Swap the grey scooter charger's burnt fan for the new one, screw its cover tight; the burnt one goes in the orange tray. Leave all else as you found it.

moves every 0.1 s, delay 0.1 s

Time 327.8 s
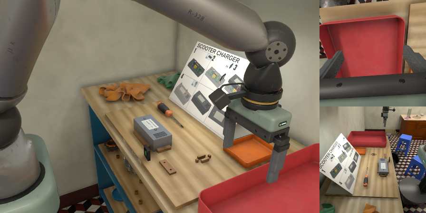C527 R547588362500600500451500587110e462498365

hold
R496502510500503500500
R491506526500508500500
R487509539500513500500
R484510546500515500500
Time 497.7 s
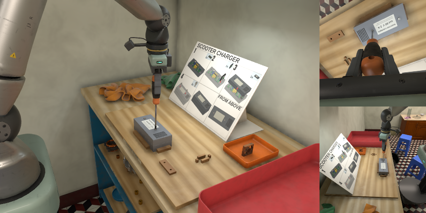C527 R498594462499600500495500600032e442491408

R500503499500555499500
R499503499500555499500
R499503499500555499500
R499503499500555499500
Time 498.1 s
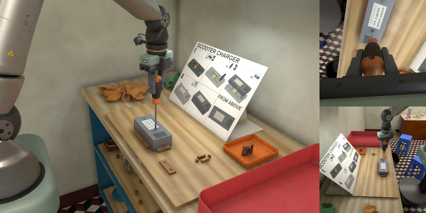C527 R498594462499600500571501571032e439491410

R499503499500555499500
R499503499500556499500
R499503500500555499500
R499503500500555500500
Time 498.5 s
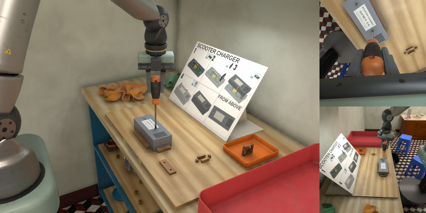C527 R497594461500600500600500495032e436491412

R499503501500551500500
R499503501500532499500
R499503500500511499500
hold
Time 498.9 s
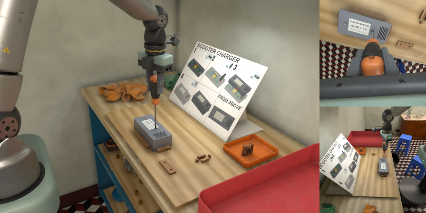C527 R497594462500600500574500433032e433491415

R500503500500501500500
hold
hold
R500499500500494500500
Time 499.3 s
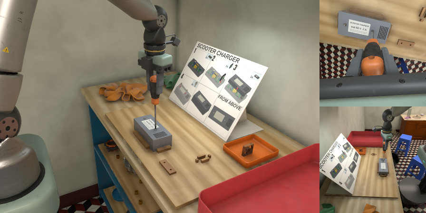C527 R497594461500600500573500431032e433491415

R500495500500486500500
R501494500500470500500
R502497500500455500500
R502500500500448500500
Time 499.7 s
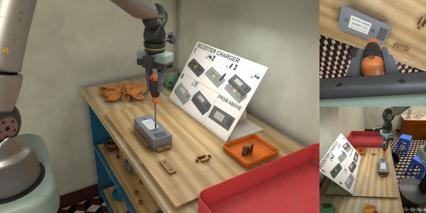C527 R497593461500600500588500452032e433491413

R501500500500447500500
R501500500500447500500
R502500501500447500500
R502500501500447500500
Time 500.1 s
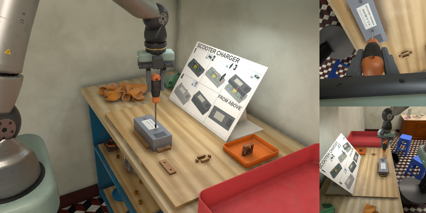C527 R498593462500600500592500540032e437491410

R501500501500447500500
R500499502500447500500
R500499502500446500500
R500500501500446501500
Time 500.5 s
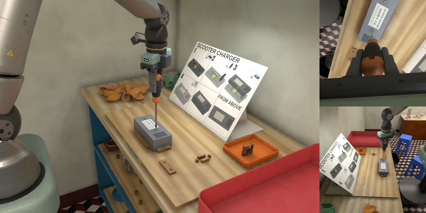C527 R498593462500600500534500594032e440491408

R500501501500446501500
R499500502500447500500
R499500502500447499500
R499500501500447500500
